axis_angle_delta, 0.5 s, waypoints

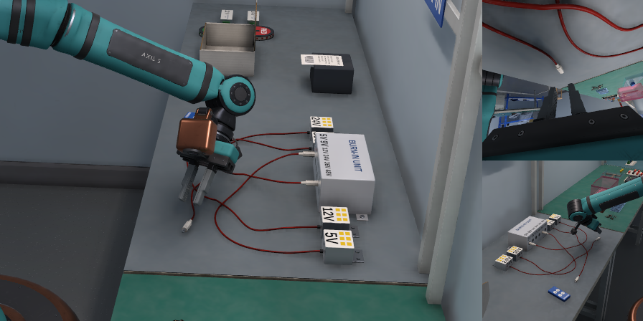R 503 205 864, -2 -73 -69, 100 -2 0, 23. Camera 1135 -1001 1684, -35 81 -48, 91 42 3

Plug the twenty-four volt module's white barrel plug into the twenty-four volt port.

position: -0.1 -0.8 -4.7; rotation: 0.04 -0.03 1.00 7.5
